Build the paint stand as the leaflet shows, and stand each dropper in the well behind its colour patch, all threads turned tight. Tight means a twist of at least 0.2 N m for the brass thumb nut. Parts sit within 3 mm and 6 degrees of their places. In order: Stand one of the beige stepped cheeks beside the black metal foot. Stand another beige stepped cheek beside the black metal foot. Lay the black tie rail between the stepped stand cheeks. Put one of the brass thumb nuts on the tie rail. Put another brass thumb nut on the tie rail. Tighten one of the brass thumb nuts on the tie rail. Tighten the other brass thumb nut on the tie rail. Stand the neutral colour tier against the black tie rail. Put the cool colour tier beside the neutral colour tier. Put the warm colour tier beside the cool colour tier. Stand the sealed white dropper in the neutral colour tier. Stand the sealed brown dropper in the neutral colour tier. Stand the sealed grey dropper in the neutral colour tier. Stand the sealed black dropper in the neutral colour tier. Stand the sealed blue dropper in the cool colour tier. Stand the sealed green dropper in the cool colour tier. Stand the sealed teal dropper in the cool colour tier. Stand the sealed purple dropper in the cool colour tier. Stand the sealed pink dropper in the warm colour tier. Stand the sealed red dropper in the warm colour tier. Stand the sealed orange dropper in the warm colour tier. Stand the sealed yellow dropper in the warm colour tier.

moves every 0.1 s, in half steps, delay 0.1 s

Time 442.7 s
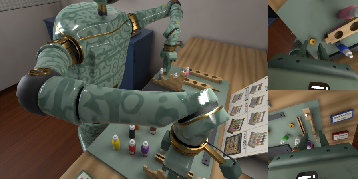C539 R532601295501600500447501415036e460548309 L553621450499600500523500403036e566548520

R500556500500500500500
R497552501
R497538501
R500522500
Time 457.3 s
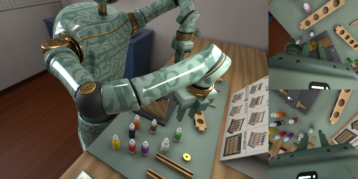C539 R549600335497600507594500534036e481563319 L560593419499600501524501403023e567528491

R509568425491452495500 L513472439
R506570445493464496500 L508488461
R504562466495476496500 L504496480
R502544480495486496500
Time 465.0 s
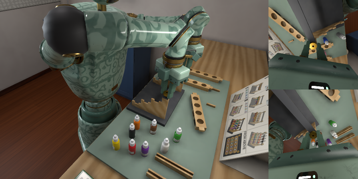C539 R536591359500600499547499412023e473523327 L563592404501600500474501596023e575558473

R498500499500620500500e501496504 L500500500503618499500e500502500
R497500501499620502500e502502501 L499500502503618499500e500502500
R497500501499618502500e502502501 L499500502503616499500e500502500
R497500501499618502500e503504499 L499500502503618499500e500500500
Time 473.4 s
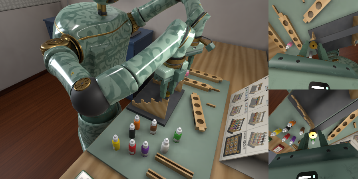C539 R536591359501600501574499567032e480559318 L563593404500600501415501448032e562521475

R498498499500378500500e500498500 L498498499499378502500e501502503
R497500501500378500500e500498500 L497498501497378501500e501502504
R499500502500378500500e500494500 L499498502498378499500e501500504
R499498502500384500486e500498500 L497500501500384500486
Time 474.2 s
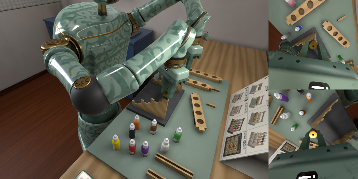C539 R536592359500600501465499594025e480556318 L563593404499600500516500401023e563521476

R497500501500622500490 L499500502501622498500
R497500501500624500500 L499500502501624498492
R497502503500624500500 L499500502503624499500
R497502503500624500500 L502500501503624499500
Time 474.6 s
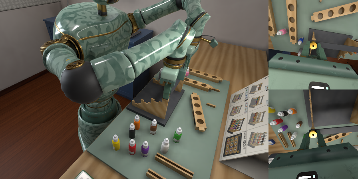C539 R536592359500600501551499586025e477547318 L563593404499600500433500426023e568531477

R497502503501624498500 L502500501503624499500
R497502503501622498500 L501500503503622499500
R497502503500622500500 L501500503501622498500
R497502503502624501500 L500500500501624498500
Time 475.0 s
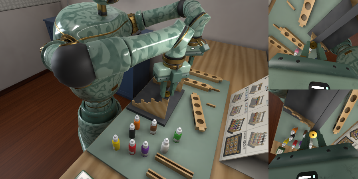C539 R536592359501600500599499514025e475537320 L563593404500600501400500505023e572540476

R497502501502622501500 L500500500503622499500e511550493
R497502501500622500500 L500500500503622499500
R497502501499624502500e495448530 L500500500501624498500
R498502499499624502500 L500500500501624498500
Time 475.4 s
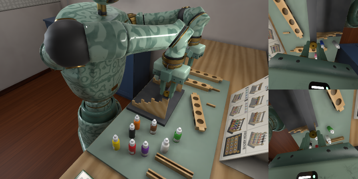C539 R536592359501600499573499432025e473528324 L563593404501600501441500581023e574551475

R498502499500624500500e497468522 L500500500503624499500
R498502499498622499500e501488509 L498500499503622499500e502530492
R498502499500622500500e503500503 L498500499503622499500e501514498
R500502500500624500500e504502501 L499500502503624499500e500506500
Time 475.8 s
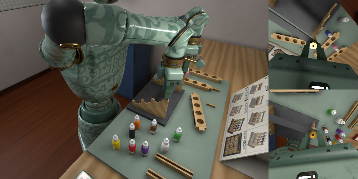C539 R536592359500600499493499400025e472520328 L563593404501600499526501597023e575559473

R500502500497622501500e504502501 L499500502503622499500e500502500
R500502500497624501500e504504499 L499500502503624499500e500496500
R498502499500622500500e501502498 L500500500503624499500e500498500
R498502499500620500500 L500500500503620499500e500500500
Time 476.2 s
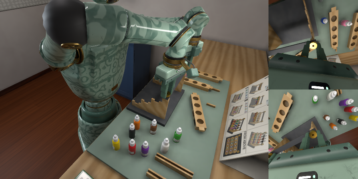C539 R536592359499600499418499443025e473521329 L563593404500600498592501540023e575560474

R497502501499584502500 L500500500503582499500
R499502502497536501500 L501500503503536499500
hold
hold
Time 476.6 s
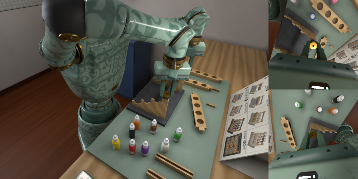C539 R536592359499600500400499500025e472517331 L563593404499600499598501482023e575561473

R498500499500450500510 L500500500501450498510
R498500499500400500507 L500500500498400499509
R500498500500376500500 L500498500498378499500
R500498500500376500500 L497496501498378499500
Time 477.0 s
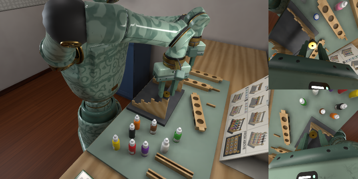C539 R536592359499600500406499467033e473521328 L563593404500600499599501516033e575557474

R500498500500376500500 L497496501500378500500
R500500500500378500500 L497498501499378502500
R499500502499376502500 L499498502497376501500
R500500500499378502500 L499500502498378499500
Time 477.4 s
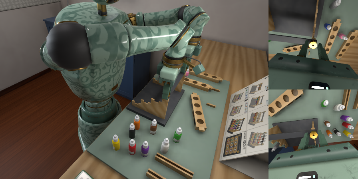C539 R536592359500600499468499405032e474531322 L563593404501600500550500587032e573546476

R500498500500378500500 L499498502500378500500
R500498500500378500500 L498498499500378500500
R499500502500376500500 L496498499497376501500
R499500502500376500500e511554491 L497498501498378499500
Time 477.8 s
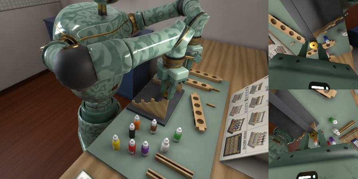C539 R536592359500600499543499410032e476541319 L564593404501600500475500597032e571537477

R499500502500378500500 L499498502500378500500
R500500500500378500500 L497498501499376502500
R500500500500378500500 L496500501499378502500
R499498502500376500500 L497498501500378500500e471452493
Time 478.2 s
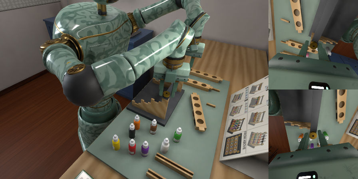C539 R536592359501600500599499488032e478551318 L563593404501600501405500530032e566527476

R497498501498376499500 L500498500500378500500e479468493
R497500501498378499500e510530503 L500498500498378499500e492488500
R499500502500378500500e504510501 L499500502498376499500e501500503
R500500500500378500500e502500501 L497498501500376500500e502500501
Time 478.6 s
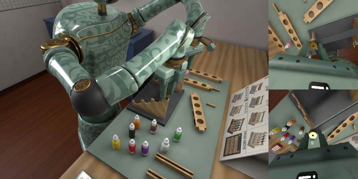C539 R536592359501600501571499570032e480559318 L563593404500600501417500445032e562521475

R498498499500378500500e500498500 L497498501499376502500e503504503
R497500501500376500500e502496501 L498500499497376501500e503504503
R499500502500378500500e502494501 L500500500498378499500e503500505
R499498502500392500487e503496503 L498498499500394500486
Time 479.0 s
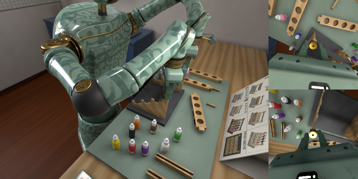C539 R536592359500600501491499600032e480559318 L563593404498600500491500400032e563521476

R498498499500474500500 L497498501500476500500
R497500501500566500500 L497500501500566500500
R497500501500614500500 L499500502500614500500
R499500502500624500492 L501500503500624500500
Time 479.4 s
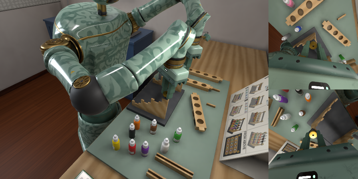C539 R536592359500600501469499595024e479556318 L563593404499600500512500401025e563522476

R497500501500624500500 L500500500501624498500
R497500501500624500500 L502500501503624499490
R497502501500624500500 L501500503503624499500
R497502501500622500500 L501500503501622498500
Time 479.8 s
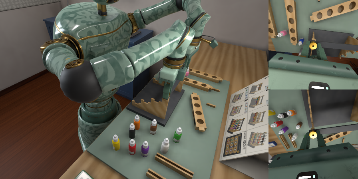C539 R536592359501600501555499583023e477546318 L563593404499600501430500429025e569532477

R497502501500622500500 L501500503501622498500
R497502501500622500500 L500500500503622499500
R497502501500624500500 L500500500503624499500
R497502501502624501500 L500500500501624498500
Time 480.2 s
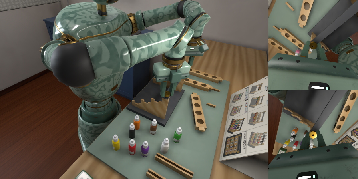C539 R536592359502600500600498510023e474537320 L563593404500600501400500509025e572541477

R497502501502624501500 L500500500501624498500e511552493
R497502501499622502500 L500500500503622499500
R497502501499622502500e498448533 L500500500503624499500
R498502499499622502500 L500500500503622499500
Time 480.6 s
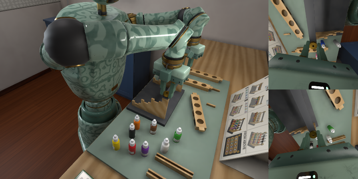C539 R536592359501600499569499428023e473527324 L563593404501600500445500584025e574551475

R498502499500622500500e498474518 L498500499503622499500
R498502499500622500500e503496505 L498500499502622501500e501524496
R498502499500622500500e504502501 L500500500502622501500e500510500
R500502500499622502500e504504499 L500500500503622499500e501502503
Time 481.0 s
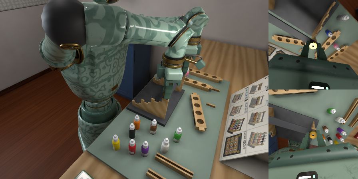C539 R536592359500600499499499400023e472521328 L563593404501600499521500598025e575559473

R499502502499624502500e504502501 L499500502503624499500e500504500
R497502501497624501500e503500503 L499502502503624499500e500500500
R497502501497624501500e501498503 L500500500503624499500e499498502
R498502499499614502500 L500500500501614498500e500502500
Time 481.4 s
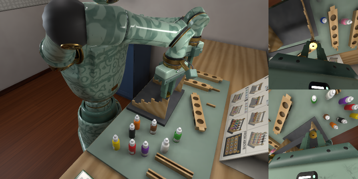C539 R536592359500600500421499438023e473521328 L563593404500600499589501546025e575560473

R498502499500572500500 L500500500501572498500
L499500502501528498500
hold
L500500500
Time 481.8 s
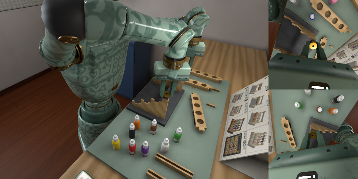C539 R536592359500600500400500500023e472518330 L563593404499600499598501482025e575561473

R499502502499490502510 L500500500500492500510
R499500502499450502509 L500500500500450500507
R499500502500404500500 L500500500498406499500
R498498499500380500500 L500496500498382499500
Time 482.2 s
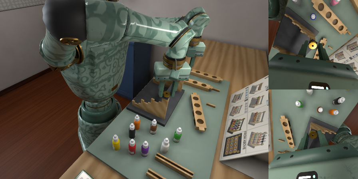C539 R536592359499600500401499486033e473520329 L563593404499600499600501495033e575559474

R498498499500376500500 L497496501498378499500
R500498500500378500500 L499498502498376499500
R500500500500378500500 L499500502497378501500
R500500500500378500500 L498498499497378501500
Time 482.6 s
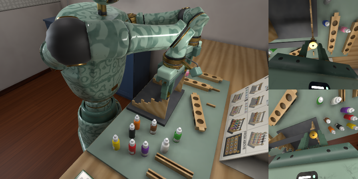C539 R536592359500600499447499415032e474529323 L563593404501600499568500574032e574549476

R500500500500378500500 L498498499499378502500
R499498502500376500500 L497498501500376500500
R499500502500376500500 L499498502500376500500
R500500500500378500500 L497498501498378499500
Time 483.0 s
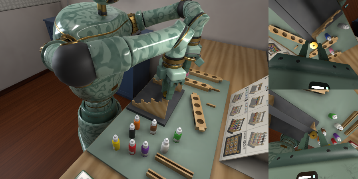C539 R536592359500600499534499406032e475539319 L563593404501600500485500599032e571539477

R500500500500378500500 L497498501497380501500
R500498500500376500500 L497498501499378502500
R499498502498378499500e513550498 L497498501499378502500
R499500502498378499500 L498498499500378500500
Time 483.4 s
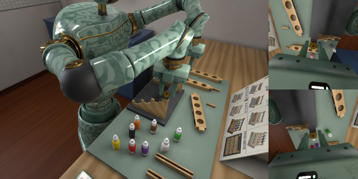C539 R536592359501600500590499457032e477549318 L563593404501600501420500560032e568530477

R499500502500380500500 L497498501500378500500
R499500502500378500500 L497498501500378500500e478466495
R500500500500376500500e510528503 L497498501498376499500e490484499
R499500502498378499500e504506501 L500500500498378499500e499498502
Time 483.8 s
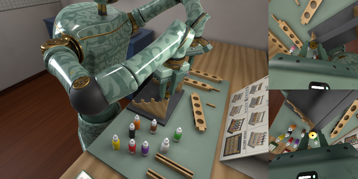C539 R536592359501600501585499553032e480559318 L563593404500600502407500464032e563521475

R497498501498380499500e500494500 L500500500499378502500e503502503
R497498501500378500500e500498500 L498498499499378502500e504502501
R498498499499376502500e502500501 L498498499500378500500e503502503
R498500499500376500500e502498501 L498500499500376500500e501502503
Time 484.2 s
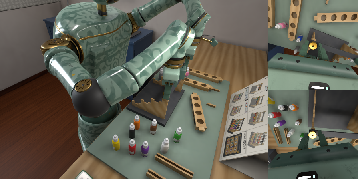C539 R536592360500600501513499599032e480559318 L563593404499600501469500405032e563521475

R499500502500394500486e498490499 L499500502500394500487
R497500501500476500500 L499498502498476499500
R497498501500566500500 L497498501500566500500
R499500502500614500500 L499500502500614500500
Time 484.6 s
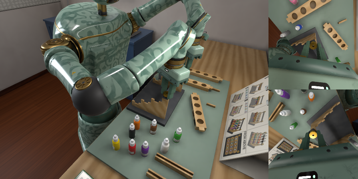C539 R536592359499600501453499588025e480557318 L563593404499600500529500404024e562520476

R499500502500624500500 L502500501501624498491
R497500501500624500490 L499500502501624498500
R497500501500622500500 L499500502503622499500
R497500501500622500500 L499500502503622499500
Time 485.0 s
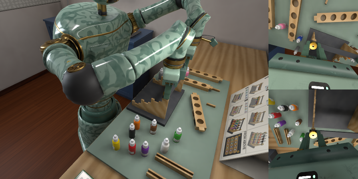C539 R536592359500600501535499594025e477548318 L563593404499600501447500415023e568530477

R497500501500622500500 L501500503502622501500
R497500501500624500500 L501500503503624499500
R497500501500622500500 L502500501503622499500
R497500501500624500500 L500498500501624498500e514550496
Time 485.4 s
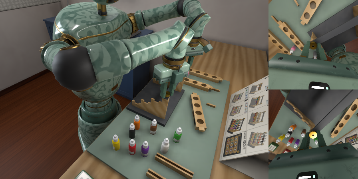C539 R536592359501600500595499531025e475539319 L563593404499600501401500488023e572539477

R497500501500624500500 L500498500501624498500
R497500501500622500500e494448525 L500500500501622498500
R497500501499622502500 L500500500503622499500
R498500499499622502500 L500500500503622499500
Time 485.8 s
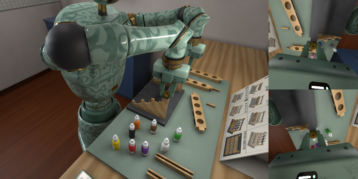C539 R536592359502600499584498445025e473528323 L563593404500600500428500570023e574549476

R498500499500624500500e499464525 L500500500501624498500e504550489
R498500499500624500500e496478513 L499500502501624498500
R498500499498622499500e501494504 L499500502501622498500e501524496
R500500500498622499500e503500503 L500500500503622499500e500500500
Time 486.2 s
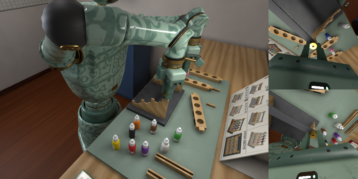C539 R536592359500600499510499400025e472521328 L563593404501600499510501600023e575559473

R500500500498624499500e502502501 L500500500503622499500e500498500
R499500502498622499500e502500501 L499500502503622499500e500500500
R499500502500624500500e503502499 L501500503503624499500e500502500
R499500502500622500500e502500501 L501500503503622499500e500500500
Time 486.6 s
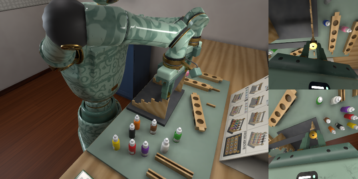C539 R536592359500600499437499422025e473521328 L563593404500600498577501564023e575560474

R497500501500616500500e501496504 L501500503503616499500e500494500
R497500501500576500500 L501500503501576498500
hold
L502500501501506498500
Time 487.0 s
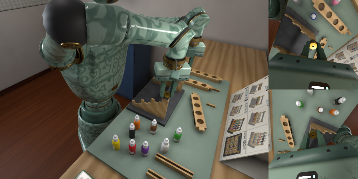C539 R536592359499600500400499497025e473520329 L563593404499600498599501484023e575560474

hold
R497500501499492502510 L502500501501494498510
R497500501499456502507 L502498501501456498509
R497498501500414500500 L499498502500416500500
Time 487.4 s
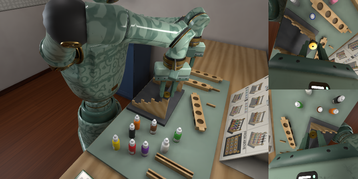C539 R536592359499600500400499494035e473520329 L563594404499600498599501487033e575560474

R498498499500392500500 L497496501500394500500
R498498499500390500500 L497498501498390499500
R500500500500390500500 L500498500498388499500
R500500500500390500500 L497500501497390501500
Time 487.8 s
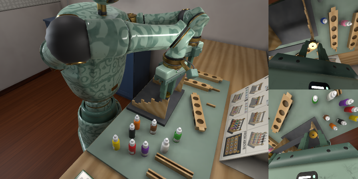C539 R536592359499600499431499428032e474527324 L563593404501600499581500558032e574552476

R500500500500388500500 L498498499499390502500
R500498500500402500487 L499498502500402500486
R499500502500466500500 L500498500500464500500
R499500502500534500500 L499500502500534500500
